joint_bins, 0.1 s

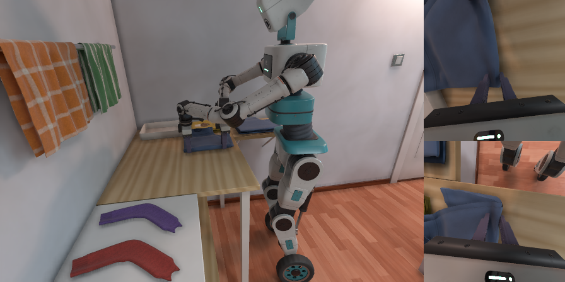R joints 66 14 -96 100 62 -96 80, 362 -58 799, 4 -22 -97, -16 96 -23, 29. L joints 57 0 -59 52 54 -81 51, 557 -22 799, 4 -21 -98, -15 96 -22, 29. Torso joints 397. Base. Camera 343 1086 1322, 7 -92 -40, -100 -5 -6

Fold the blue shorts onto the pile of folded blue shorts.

128 128 128 128 128 128 128 58 128 128 128 128 128 128 128 58 128 128 128 128
